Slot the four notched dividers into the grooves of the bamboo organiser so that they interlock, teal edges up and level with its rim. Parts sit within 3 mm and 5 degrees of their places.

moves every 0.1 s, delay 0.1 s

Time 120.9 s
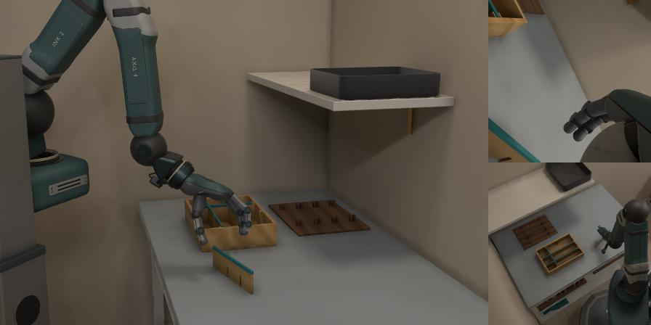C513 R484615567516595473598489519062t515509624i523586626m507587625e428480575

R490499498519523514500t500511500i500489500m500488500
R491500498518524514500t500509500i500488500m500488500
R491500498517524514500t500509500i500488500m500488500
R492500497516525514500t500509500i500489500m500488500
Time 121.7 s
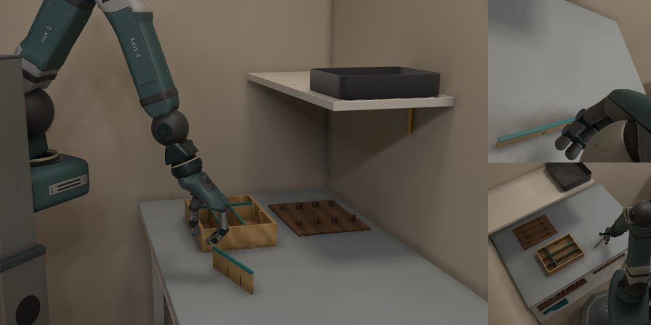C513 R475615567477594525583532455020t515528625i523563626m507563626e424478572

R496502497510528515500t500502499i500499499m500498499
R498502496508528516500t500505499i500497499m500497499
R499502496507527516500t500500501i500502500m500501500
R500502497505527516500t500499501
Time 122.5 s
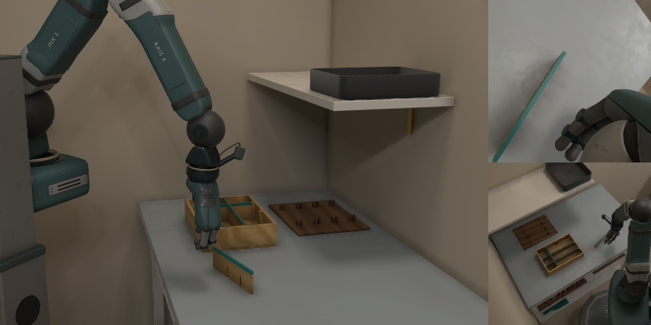C513 R475616567475575562508565425016t515531624i523563625m507562625e434485568

R507501498497526519500
R509501499496526519500
R511501499494525520500
R514501499492524521500
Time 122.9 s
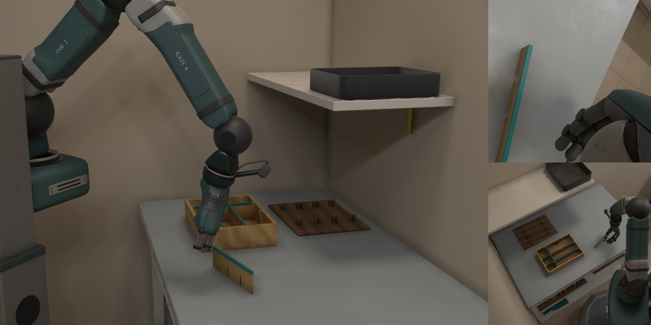C513 R478616566480571567463558427016t515531624i523563625m507562625e442493566

R516500498490523521500
R518501498489522521500
R518502498488520521500
R518504498487517520500
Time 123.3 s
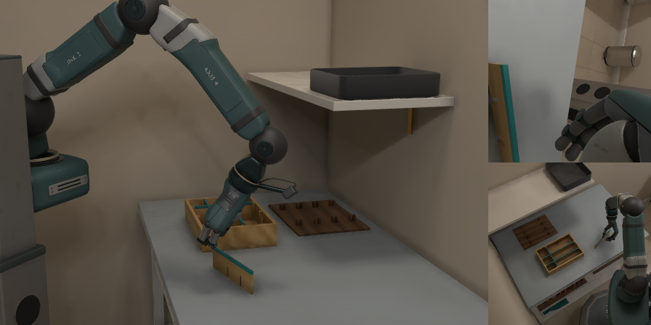C513 R485616565480575563427531439016t515531624i523563625m507562625e453506566

R516505498488515517500
R512508498490511513500
R508510498493507509500
R504509499496504505500
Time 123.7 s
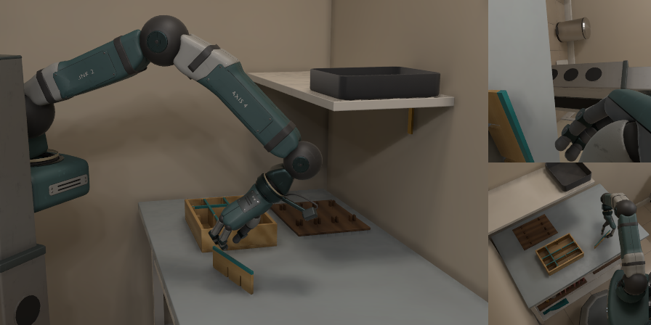C513 R490619564473579555412504452016t515531624i523563625m507562625e460520566

R501506499
R500503500
hold
hold
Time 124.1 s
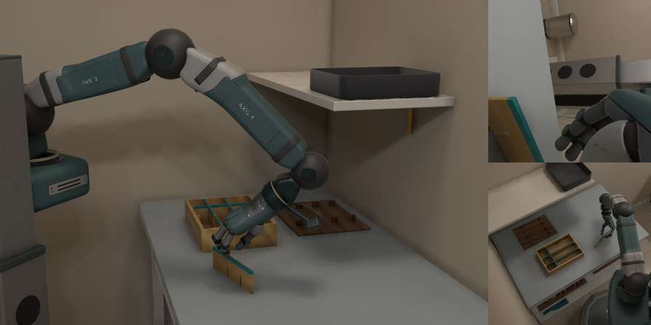C513 R491621564472580554411500454016t515531624i523563625m507562625e461522566

hold
R499507500
R499514500501500501500
R500518500
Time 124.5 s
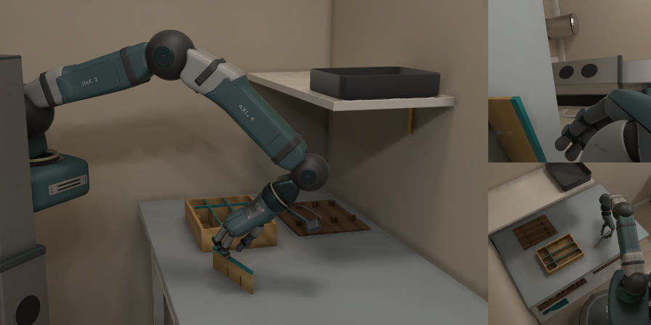C513 R491624564472579554411500454016t515531624i523563625m507562625e462524566

R500516500
R499512500
R500507500
R500504500
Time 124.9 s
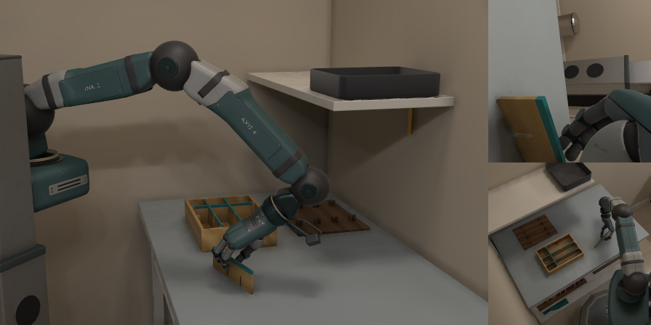C513 R491629564471579554411500454016t515531624i523563625m507562625e463528565

hold
R500500500
Rt500505500i500497500m500496500
hold
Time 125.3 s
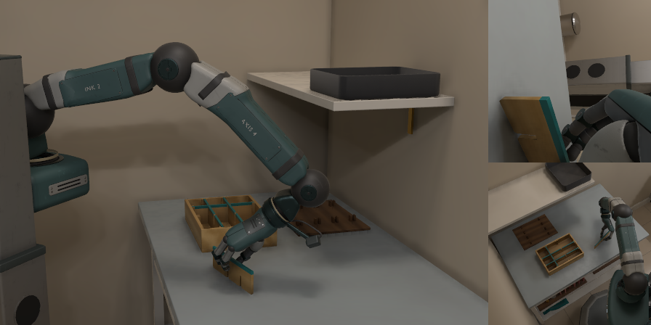C513 R491629564472579554411500454015t515532624i523562625m507561625e463528565

Rt500505500i500496500m500496500
Rt500505500i500496500m500495500
Rt500505500i500496500
Rt500505500i500496500m500495500
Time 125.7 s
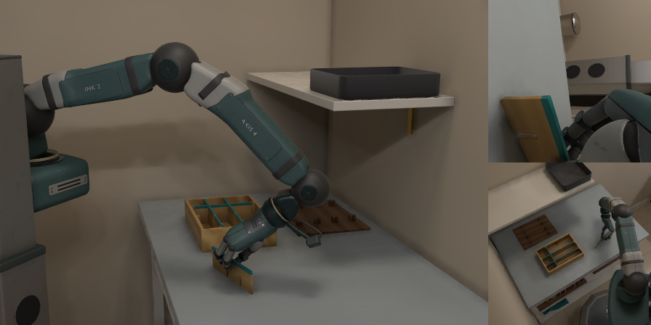C513 R491629564472579554411500454004t515538625i523557625m507556625e463528565

Rt500499500i500496500m500501500
Rt500499499i500496500
Rt500504499i500499500m500498499
Rt501511497i500499499m499495498
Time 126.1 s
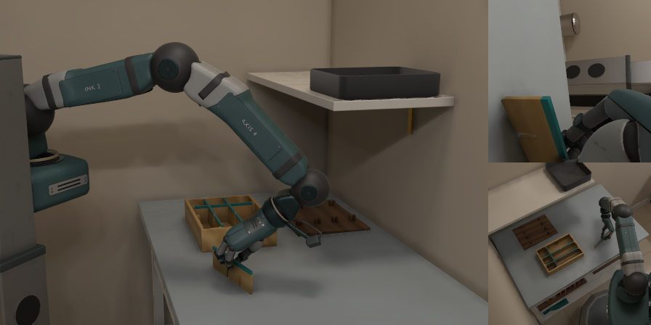C513 R491629564472579554411500454003t515537625i524554626m507556625e463528565

Rt501517495i499496498m499492497
Rt502519493i498493497m499491496
hold
Rt501516494
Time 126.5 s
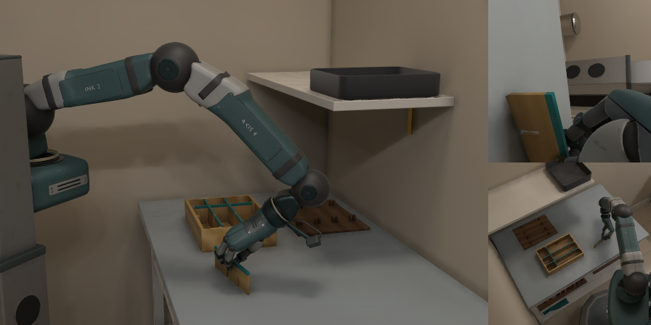C513 R491629564472579554411500454000t515540624i523556625m506555625e463528565

hold
hold
R500495500501499499500
R501490499503498497500
R502487499505495494500
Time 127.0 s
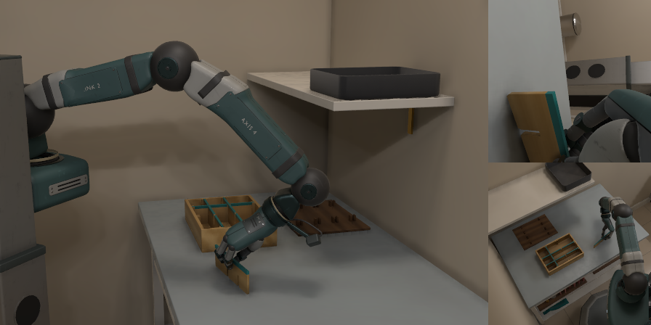C513 R491628564472579555412502453000t515540624i523556625m506555625e463526565

R504486498508492490500
R506487498511488487500
R508487498513485484500
R509488498514482482500
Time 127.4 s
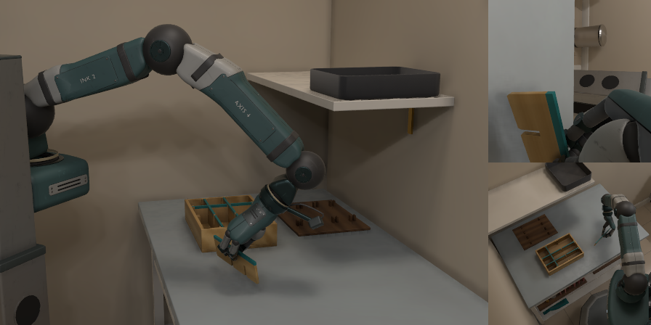C513 R494622563476574562423525441000t515540624i523556625m506555625e459517565

R510488497513479480500
R511490497512477480500
R511490498511476480500
R511491499509475481500
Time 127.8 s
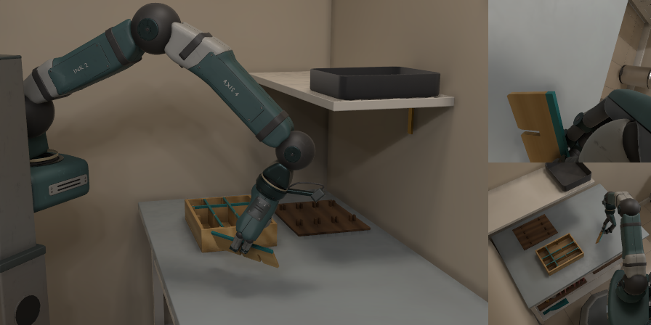C513 R498618562476569568455554429000t515540624i523556625m506555625e454508565

R511491499508474481500
R511492499506473482500
R511492499505473482500
R511492499503472482500
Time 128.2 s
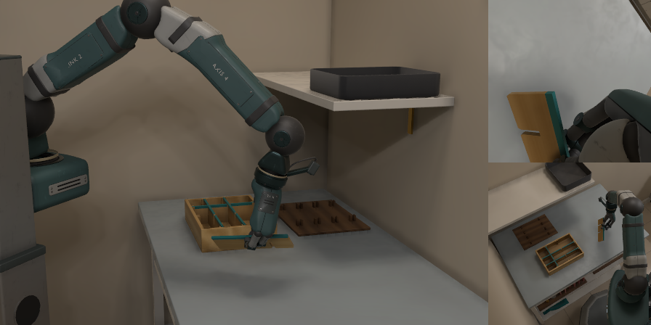C513 R502615562469570565494566426000t515540624i523556625m506555625e450502565

R511492500501472483500
R511493500500472484500
R511493500498471484500
R510493500497471484500
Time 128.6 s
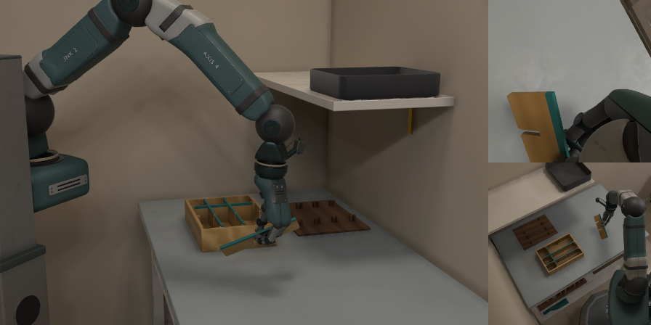C513 R507612561463578550544562435000t515540624i523556625m506555625e445495567

R509493501496471485500
R509493502494471485500
R510493502493471486500
R509493502491472486500
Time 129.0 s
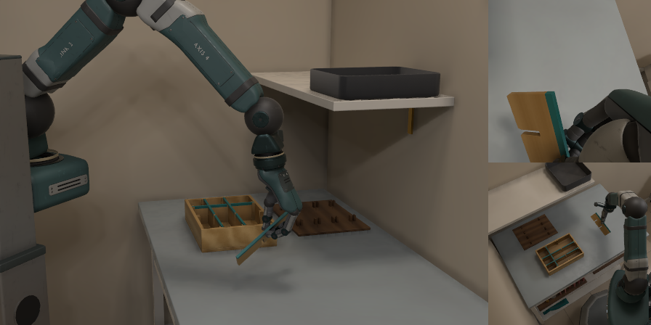C513 R511609561464589527579545458000t515540624i523556625m506555625e441491569

R509493502490472486500
R508494502489473486500
R508494503487473487500
R507495503486473487500
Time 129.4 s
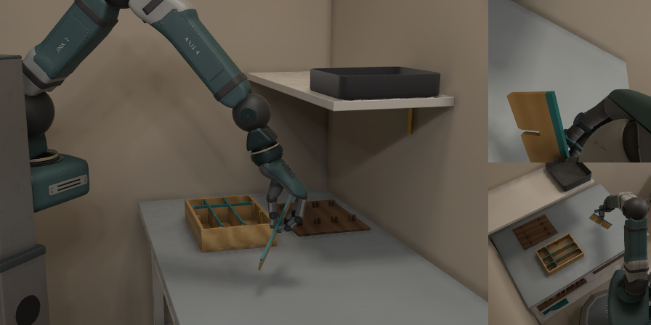C513 R515607560477597500597523488000t515540624i523556625m506555625e437487572

R507496503485474487500
R506496502484475487500
R506496502482475487500
R506497502481476487500
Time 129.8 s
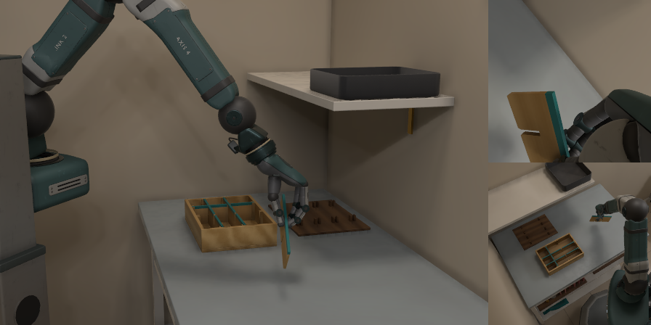C513 R519605560501596473598505521000t515540624i523556625m506555625e435485574

R506498502480478487500t500515495i499491497
R505498502482481489500
R504499501484484491500
R503500501488489493500
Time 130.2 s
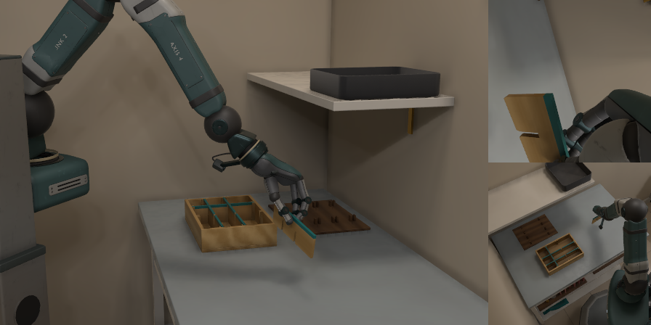C513 R522604560526584453588499547000t515540625i524554625m506555625e435485575

R503500501491493495500
R502499500495496497500
R500500500
R499500500500500500500
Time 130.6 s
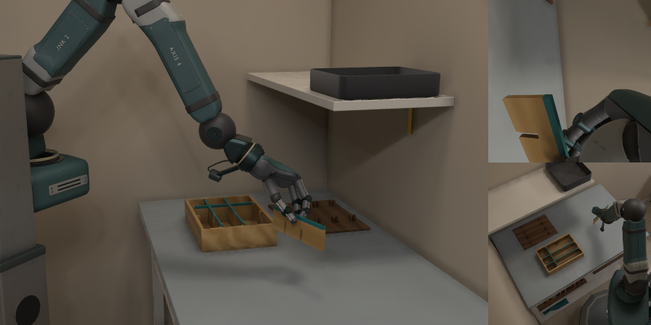C513 R523603560533578448585499553000t515540625i524554625m506555625e436486575

hold
B500500501
B498500506
B494500515
B489500525
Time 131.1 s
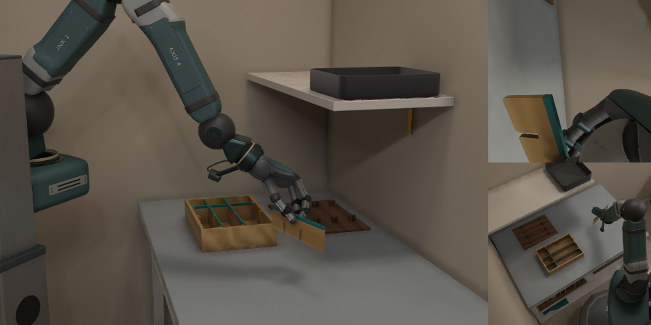C513 R523604562534579448584499554000t515540625i524554625m506555625e435485576

R500499500 B484500534
B480499541
R500500501 B476499550
B473499556
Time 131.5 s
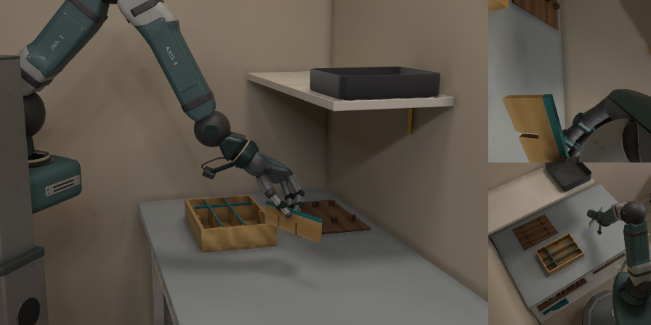C513 R520603574540579453577499564000t515540625i524554625m506555625e430485577

B470499562
B468499568
R500500501 B466498573
Rt502516494m499491496 B465498576
